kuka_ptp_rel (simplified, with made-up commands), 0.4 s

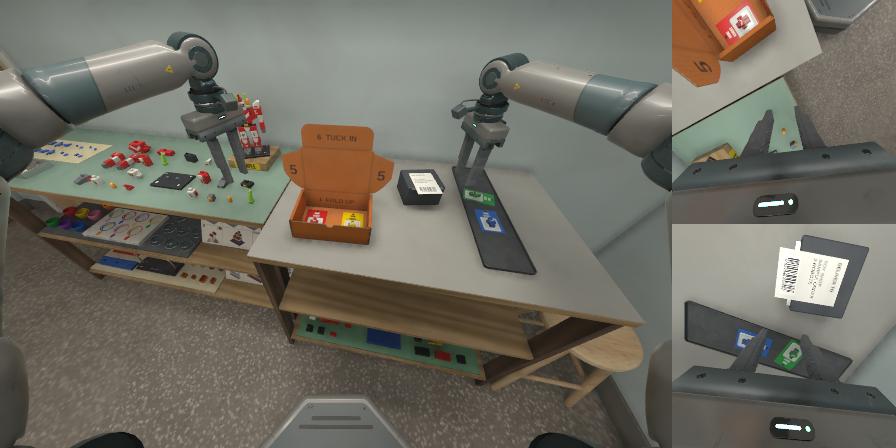R joints 104 42 -100 71 -85 95 -64, 720 -391 122, 0 -9 -100, 100 4 0, 62. L joints 104 40 -92 86 -80 98 -74, 667 274 161, 0 0 -100, -86 50 0, 40. Torso joints 550. Base. Head 0 45. Camera 137 0 498, 70 0 -71, 0 -100 0

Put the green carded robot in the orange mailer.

R: PTP_REL {A1 -4.81, A2 -2.44, A3 -0.75, A4 -20.50, A5 3.12, A6 -3.81, A7 0.84}
L: PTP_REL {A1 -0.05, A2 0.06, A3 -0.01, A4 0.10, A5 -0.04, A6 -0.07, A7 0.04}
SET_torso({t1 0.8})
